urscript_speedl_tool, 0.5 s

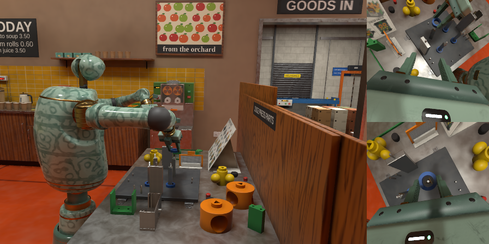R -42 377 1344, 20 84 50, 94 -1 -35, 42. L -161 271 1530, 42 75 -51, -77 0 -64, 58. Base. Camera 1418, 0 17 99, 100 -2 0

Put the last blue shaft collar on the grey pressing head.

speedl(in_tool([-0.037, -0.004, 0.057, 0.01, 0.00, -0.01]), a=5) # right
rq_move(181) # right
speedl(in_tool([0.000, 0.000, 0.000, 0.00, 0.00, 0.00]), a=5) # left
rq_move(122) # left
set_base([0.000, 0.000, 0.000])
